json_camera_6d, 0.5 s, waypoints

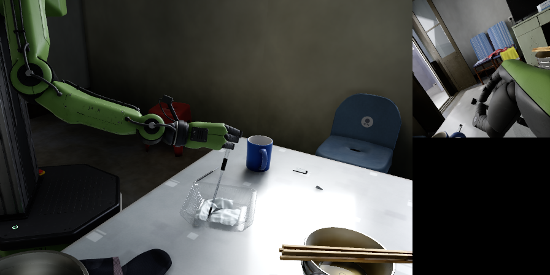R 74 -4 920, 66 13 74, 74 5 -67, 0, tips 18 35 106, 19 54 108, 6 44 66, -10 41 59. Camera 973, 3 -92 -39
{"arm": {"position": [0.074, -0.004, 0.920], "rotation": [0.124, -0.990, 0.059, 0.739, 0.052, -0.672], "gripper": 0.000, "thumb": [0.018, 0.035, 0.106], "index": [0.019, 0.054, 0.108], "middle": [0.006, 0.044, 0.066], "ring": [-0.010, 0.041, 0.059]}}

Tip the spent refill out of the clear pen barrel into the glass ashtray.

{"arm": {"position": [0.085, -0.034, 0.939], "rotation": [0.124, -0.990, 0.061, 0.736, 0.051, -0.675], "gripper": 0.000, "thumb": [0.018, 0.038, 0.105], "index": [0.020, 0.050, 0.106], "middle": [0.006, 0.044, 0.066], "ring": [-0.010, 0.041, 0.059]}}
